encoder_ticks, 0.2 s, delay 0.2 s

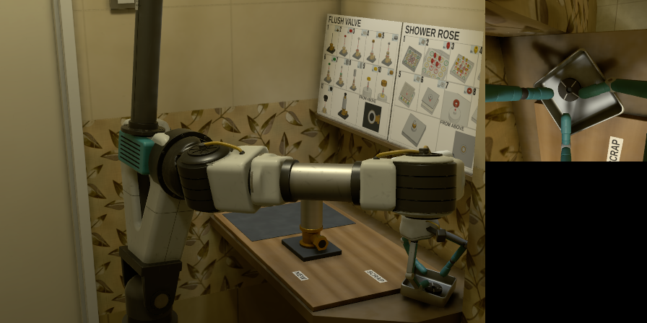R joints 108 60 -110 106 -103 68 89, 583 -272 20, 30 -4 -95, -73 63 -26, 39, tips 0 -26 167, 23 13 167, -23 13 167. Torso joints 268. Camera -503 -1278 727, 49 83 -27, 86 -51 -2
3273,2730,792,3254,878,2823,3059,39,0,-26,167,23,13,167,-23,13,167,268

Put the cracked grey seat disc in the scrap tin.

3303,2736,811,3260,907,2862,3045,39,0,-26,167,23,13,167,-23,13,167,268
